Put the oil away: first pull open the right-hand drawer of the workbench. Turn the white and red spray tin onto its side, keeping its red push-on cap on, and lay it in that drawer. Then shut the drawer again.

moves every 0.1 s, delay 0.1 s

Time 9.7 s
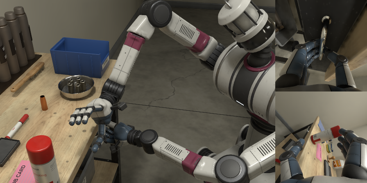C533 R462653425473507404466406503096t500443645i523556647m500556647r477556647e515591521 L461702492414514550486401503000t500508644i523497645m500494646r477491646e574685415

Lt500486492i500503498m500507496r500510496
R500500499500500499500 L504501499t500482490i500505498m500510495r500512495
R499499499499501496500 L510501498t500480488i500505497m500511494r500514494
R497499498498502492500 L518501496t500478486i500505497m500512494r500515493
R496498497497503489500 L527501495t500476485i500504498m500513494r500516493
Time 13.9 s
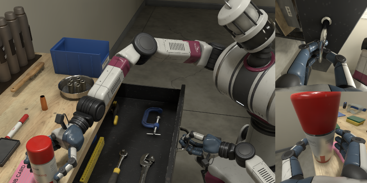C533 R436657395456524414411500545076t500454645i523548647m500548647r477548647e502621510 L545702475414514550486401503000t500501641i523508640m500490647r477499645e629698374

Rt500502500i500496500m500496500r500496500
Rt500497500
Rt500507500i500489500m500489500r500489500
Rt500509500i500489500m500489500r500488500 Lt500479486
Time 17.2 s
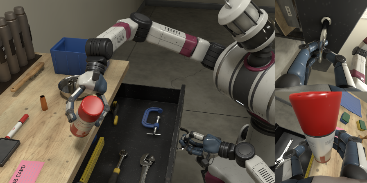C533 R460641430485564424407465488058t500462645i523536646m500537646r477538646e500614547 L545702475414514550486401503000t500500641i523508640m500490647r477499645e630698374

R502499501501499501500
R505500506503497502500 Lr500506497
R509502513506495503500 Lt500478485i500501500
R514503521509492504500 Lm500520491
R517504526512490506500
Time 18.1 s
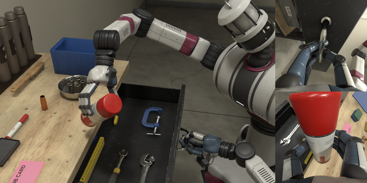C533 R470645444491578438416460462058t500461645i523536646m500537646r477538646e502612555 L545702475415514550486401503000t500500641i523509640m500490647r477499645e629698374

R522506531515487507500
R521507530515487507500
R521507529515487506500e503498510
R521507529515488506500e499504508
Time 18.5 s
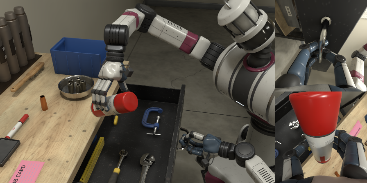C533 R479648457492588454429462440058t500461645i523536646m500537646r477538646e504608560 L545702475414514550486401503000t500500641i523509640m500490648r477499645e629698374

R520510529515488506500e500505508
R520511527515488507500e499504507
R519513526515487507500e499508506
R518516526515487506500
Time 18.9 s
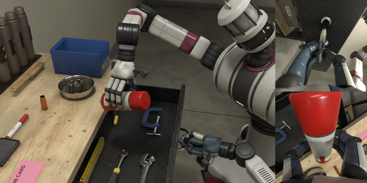C533 R487652469490595471445470422058t500461645i523536646m500537646r477538646e504610564 L545702475414514550486401503000t500500641i523509640m500490648r477499645e629698374

R517521523515488506500
R516526520514488507500
R512536515514488506500
R508545510513489506500e493510489
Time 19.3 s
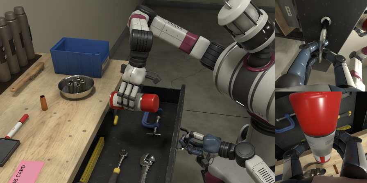C533 R494661479484598489462483409058t500462645i523536646m500537646r477538646e504612565 L545702475414514550486401503000t500500641i523509640m500490648r477499645e629698374

R505550504511491505500
R503551501509493504500
R501549500507495503500
R501544499504496502500
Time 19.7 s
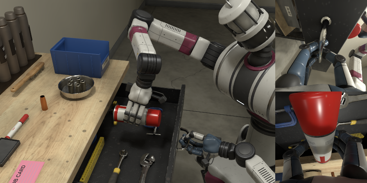C533 R496681482477597502476497403058t500462645i523536646m500537646r477538646e501616560 L545702475414514550486401503000t500500641i523509640m500490648r477499645e630698374

R501537500
R501532501501499500500
R500527501
R500521500 Lr500505498
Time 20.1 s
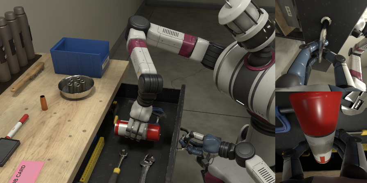C533 R496699482476597506479501402058t500462645i523536646m500537646r477538646e498621555 L545702475414514550486401503000t500500641i523509640m500490648r477499645e630698374

R501516500
R501511499
hold
Lr500506497
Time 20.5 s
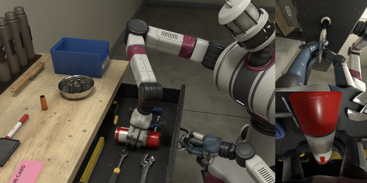C533 R496706482476597506479501402058t500462645i523536646m500537646r477538646e497624553 L545702475415514550486401503000t500500641i523509640m500490648r477499646e630698374

R500499500
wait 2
R500500500t500516497i500492499m500491499r500490499
Rt500501500i500499500m500499500r500499500
Rt500499500i500502500m500501500r500501500
Rt500498500i500503500m500503500r500503500
Rt500497500i500504500m500504500r500504500
Rt500493500i500508500m500508500r500508500
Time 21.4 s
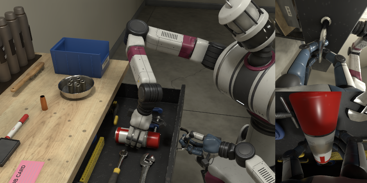C533 R496707482476597506479501402063t500459645i523538646m500539646r477540646e497624553 L545702475414514550486401503000t500500641i523509640m500490648r477499645e630698374

Rt500492500i500508500
R500500500t500494500r500504500 Lr500505498
Rt500497500
hold
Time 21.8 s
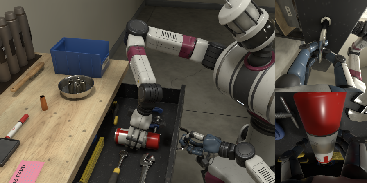C533 R496707482476597506479501402077t500452645i523546646m500546646r477547646e497624553 L545702475415514550486401503000t500500641i523509640m500490648r477499646e630698374

R500496500t500496500i500505500m500505500r500504500
R500489500
R500479500
R500470500t500498500e503490507
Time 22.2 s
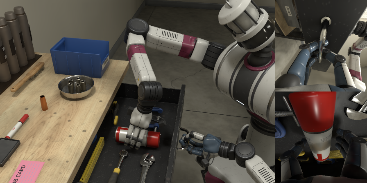C533 R496704482476597506479500402084t500449645i523550646m500550647r477550646e498623553 L545702475415514550486401503000t500500641i523509640m500490648r477499646e630698374

R500462500e505485508
R500456500500500500500e507482507
R500450497e508479505
R499450493
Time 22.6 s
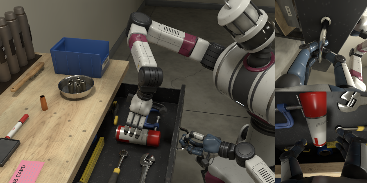C533 R496687482475597505480500402085t500448645i523551646m500551646r477550646e500617557 L545702475414514550486401503000t500500641i523509640m500490648r477499646e629698374

R496455484
R495459474
R494467468
R494477466e502490468
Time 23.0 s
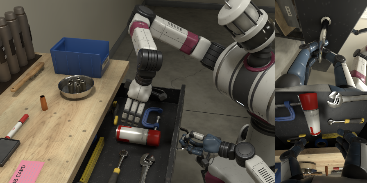C533 R495668474476597505480500402086t500448645i523551646m500551646r477550646e503608552 L545702475414514550486401503000t500500641i523509640m500489648r477499646e629698374

R494484471e501495472
R495489478
R497494486
R499497494
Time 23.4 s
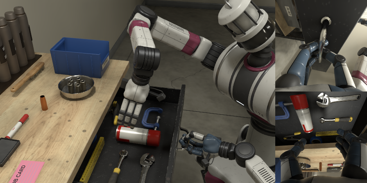C533 R492662464476597506479501402086t500448645i523551646m500551646r477550646e504605540 L545702475414514550486401503000t500500641i523509640m500489648r477499646e630698374

hold
hold
hold
R500500500 L496501501
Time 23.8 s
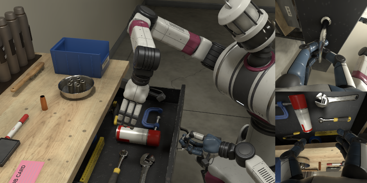C533 R492662463475597505480500402086t500448645i523551646m500551646r477550646e504604539 L545702475414514550486401503000t500500641i523509640m500489648r477499646e630698374

L490501502
L482501503
L474501504t500484489r500508495
R499501500 L464501506
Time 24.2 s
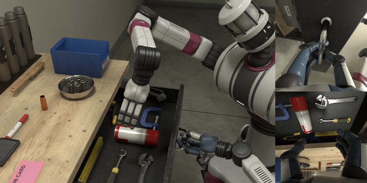C533 R493661463475597505480500402086t500448645i523551646m500551646r477550646e504604539 L541702476414513550486401503000t500497639i523510638m500488648r477503644e627698375

L458501507r500505497
L452500508
L447500509
L444500510
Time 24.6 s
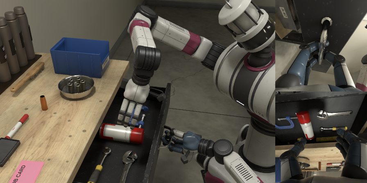C533 R492661463475597505480500402086t500448645i523551646m500551646r477550646e504604539 L524703479414513550486401503000t500497640i523510638m500489648r477505642e614698380

L444500510
L444500510
L444500510
L445500510t500486491i500497503m500521491r500503498
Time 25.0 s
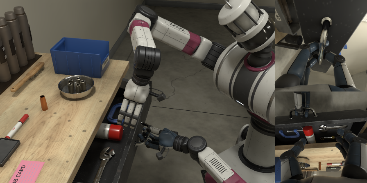C533 R492662463475597505480500402086t500448645i523551646m500551646r477550646e504604539 L501703484414513550486401503000t500497640i523511638m500489648r477505642e598694388

L447500509t500485491m500522491
L450500509t500486491m500521491
L454500508t500485490m500522491
L459500507t500484489i500498502m500523490r500504497
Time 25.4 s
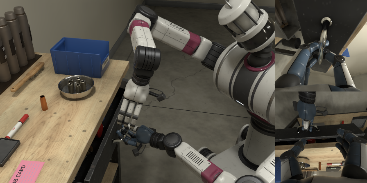C533 R492662463475597505480500402086t500448645i523551646m500551646r477550646e504604539 L480702488414513550486401503000t500497640i523511638m500488649r477505642e585690399

L463500506t500486491i500497503m500521491r500503498
L467500505t500487492
L471500505t500486491
L477501504t500484489i500499502m500523490r500505498
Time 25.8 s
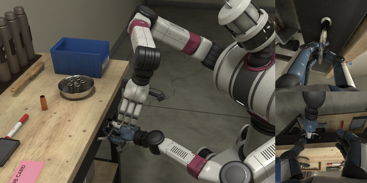C533 R492662463475597505480500402086t500448645i523551646m500551646r477550646e504604539 L466702492414513550486401503000t500497640i523511638m500488649r477505642e577687410

L481501503
L485500502500500500500r500505497
L489500501t500483489
L496501500i500499501
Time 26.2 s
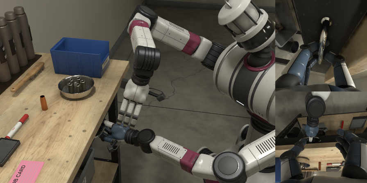C533 R492662463475597505480500402086t500448645i523551646m500551646r477550646e504604539 L458702493414513550486401503000t500497640i523511639m500489649r477505643e573685418

hold
Lm500524489
Lr500505497
hold
L498501500
L496501500
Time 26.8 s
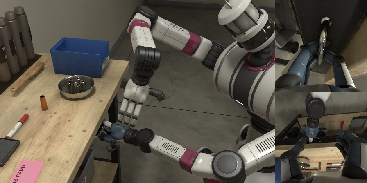C533 R492662463475597505480500402086t500448645i523551646m500551646r477550646e504604539 L457702493414513549486401503000t500497640i523511638m500489649r477505642e572684419

L495501500
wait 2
L498501500t500484489m500521491
L500501499t500490494i500494504m500519492r500501500
L501501499t500508501i500486506m500504496r500487503
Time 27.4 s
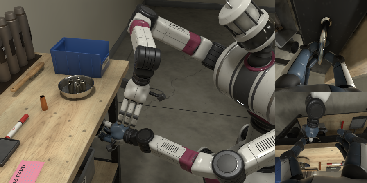C533 R492662463475597505480500402086t500448645i523551646m500551646r477550646e504604539 L457702493414514549486401503000t500497640i523511638m500489649r477505642e572684420

Lt500524505i500473508m500492498r500477504
Lt500524504i500473507m500490498
Lt500522504i500475506r500483502
Lt500511501i500474504
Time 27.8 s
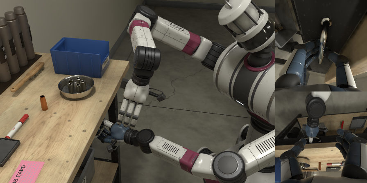C533 R492662463475597505480500402086t500448645i523551646m500551646r477550646e504604539 L458703493414513549486401503011t500513644i523495643m500484647r477487646e573684419

Lt500507501i500475504
Lt500505501i500480502
L500499500t500509501i500484501m500496500r500496500
L506498497t500519501i500482499m500489500r500489500
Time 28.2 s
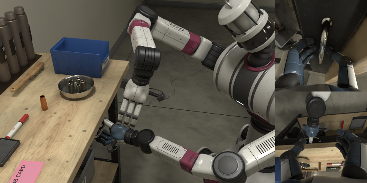C533 R492662463475597505480500402086t500448645i523551646m500551646r477550646e504604539 L458703493414513550486401503025t500521644i523470647m500478647r477478647e573685419

L514497492t500520500i500498500
L525494486t500519499i500506500
L533491482t500515499
L536496480t500502500i500506500
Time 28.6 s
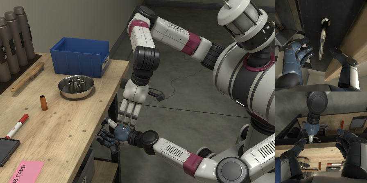C533 R492661463475597505480500402086t500448645i523551646m500551646r477550646e504604539 L463701489414513550487401503051t500537645i523461647m500468647r477468647e575685412

L534497480t500495501m500499500
L529496483t500492501
L521497488t500494500
L512499494
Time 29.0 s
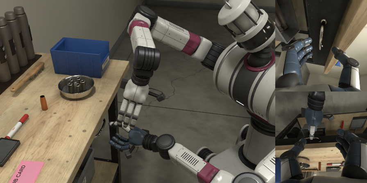C533 R492662463475597505480500402086t500448645i523551646m500551646r477550646e504604539 L477699481414513550486401503053t500538645i523466647m500467647r477467647e584686397

hold
hold
hold
hold
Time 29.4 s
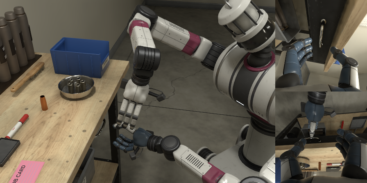C533 R492662463475597505480500402086t500448645i523551646m500551646r477550646e504604539 L480699480414513550486401503051t500535645i523467647m500467647r477467647e586686394

hold
hold
hold
hold
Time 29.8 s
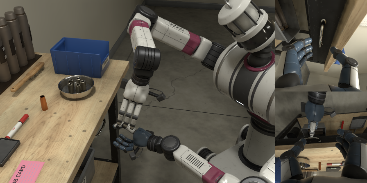C533 R492662463475597505480500402086t500448645i523551646m500551646r477550646e504604539 L480699480414513550486401503051t500535645i523467647m500467647r477467647e586686394

hold
hold
hold
hold
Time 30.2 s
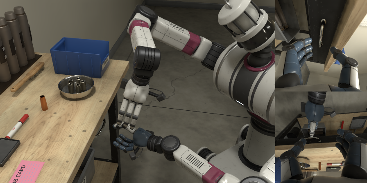C533 R492662463475597505480500402086t500448645i523551646m500551646r477550646e504604539 L480699480414513550486401503051t500535645i523467647m500467647r477467647e586686394

done
